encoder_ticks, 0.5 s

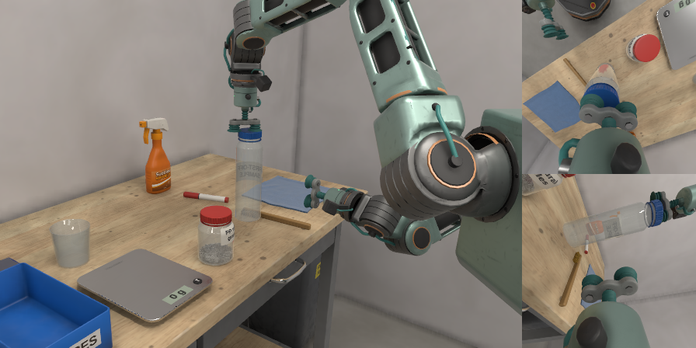R joints 68 -14 66 88 -60 62 -46, 489 271 1036, 83 55 -2, 1 3 100, 40. L joints 144 1 -34 88 -35 -55 2, 557 412 1161, 0 0 -100, -2 100 0, 0. Torso joints 720. Camera -448 586 1412, 92 -20 -33, -20 -98 4
2820,1887,2805,3044,1368,2751,1523,40,3681,2059,1659,3050,1652,1418,2069,0,720

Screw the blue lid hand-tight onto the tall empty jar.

2819,1886,2805,3043,1370,2750,1523,40,3693,1964,1734,3139,1670,1480,2104,0,720
